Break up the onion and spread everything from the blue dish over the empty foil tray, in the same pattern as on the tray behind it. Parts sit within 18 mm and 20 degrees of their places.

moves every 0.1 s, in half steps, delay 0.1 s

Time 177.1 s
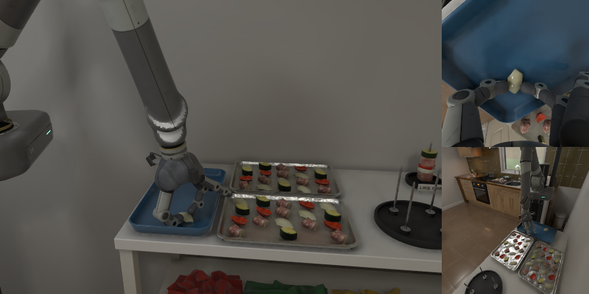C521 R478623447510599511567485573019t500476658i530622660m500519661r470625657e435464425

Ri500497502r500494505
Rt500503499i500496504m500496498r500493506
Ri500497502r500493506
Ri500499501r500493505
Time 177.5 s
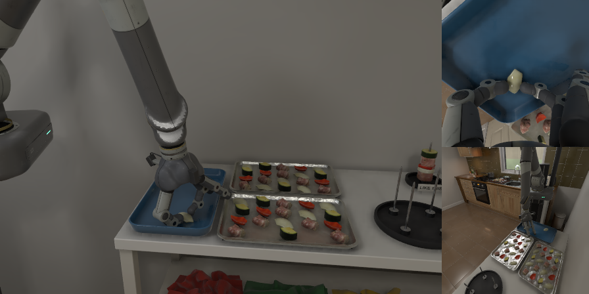C521 R478623447510599511567485573019t500476658i530616665m500518660r470618663e435464425

Ri500497502r500496503
Ri500495503r500497502
R500498500i500498502r500496503
R500490500i500497502
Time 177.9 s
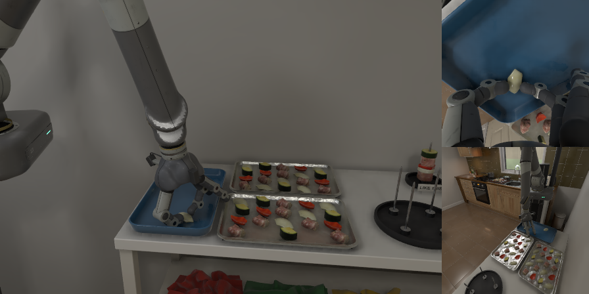C521 R478623447510599511567485573018t500477658i530611667m500518660r470613667e434464424

R500478500i500496502m500496499
R500468500i500498501r500499500
R503462499i500498501
R518466492t500503499i500497502
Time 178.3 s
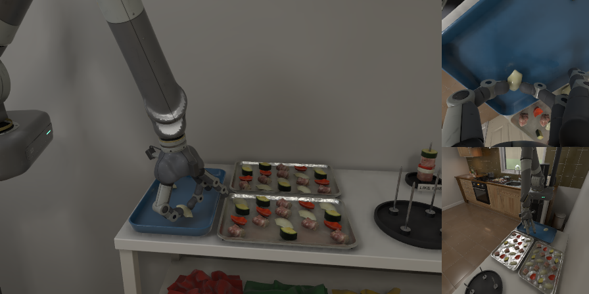C521 R479616447511599511567485573017t500477658i530609669m500517660r470609669e429460423

R540476484501502503500m500496499r500496502
R573482473
R601484461500502500500
R608488456500504500500
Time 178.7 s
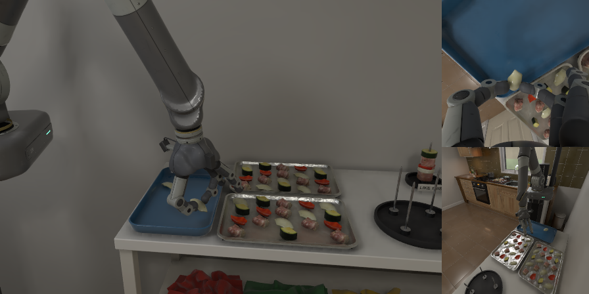C521 R494612441510599511568486572017t500477658i530606671m500517661r470606670e431463418

R607492458500504500500
R610498457501504498500
R606506460501504498500
R578512469
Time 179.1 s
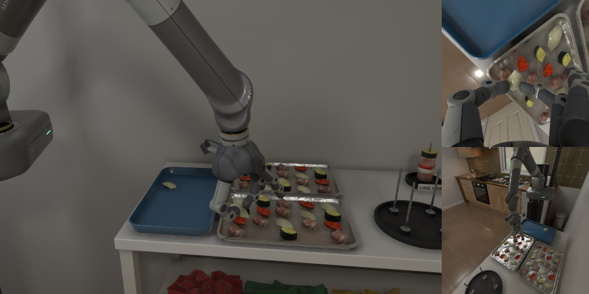C521 R517611431509599511570486570017t500477658i530606671m500517661r470606671e441474413

R547514483499502497500
R520520493
R504526498
R500528500
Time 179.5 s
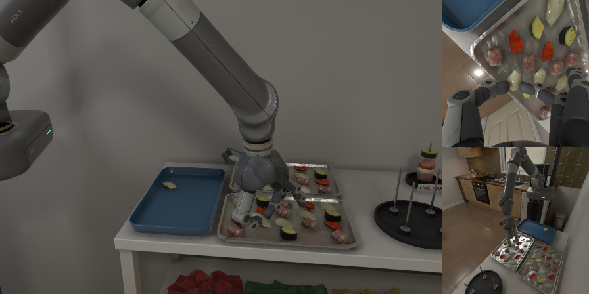C521 R524616429510599511571485569017t500477658i530606671m500517660r470606671e446480412

R499524502
R499518502
R498512499
hold
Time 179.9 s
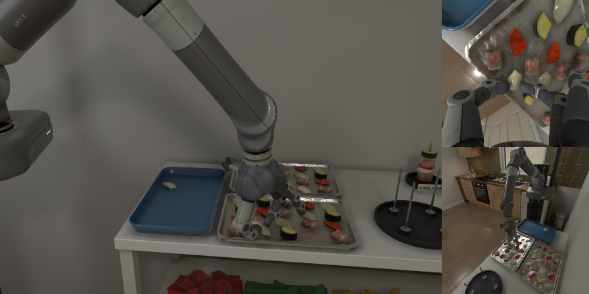C521 R524620429510599511571485569016t500477658i530606671m500517660r470606671e447482412

R500500500
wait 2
Rt500502499m500497499
R500498500t500501500m500499500
Rt500499500m500501500
Rt500497500m500502500
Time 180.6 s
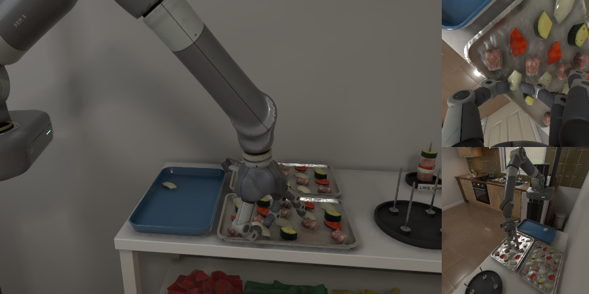C521 R524620429511599511571485569017t500477658i530606671m500517661r470606671e447482412

Rt500496500m500504500
Rt500496500i500504497m500506500r500504497
Rt500499500i500511492r500511493
Ri500515490r500513491
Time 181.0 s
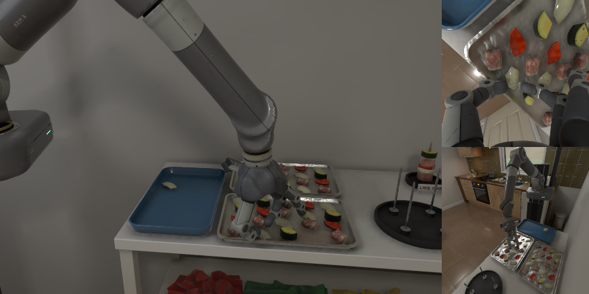C521 R524620429511599511571485569025t500474658i530609669m500522661r470610668e447482412

R500498500i500513491r500511492
R500488500i500509493r500509493
R500476500
R498468499i500502498m500500499r500504497
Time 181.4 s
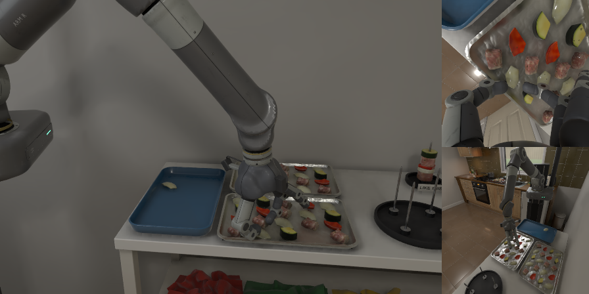C521 R524617429511599511571485569026t500474658i530622659m500524661r470623659e446480412

R496466502499502502500i500503497r500502498
R488474514499516502500r500501499
R475484527500534500500i500504496
R456490544500556500500
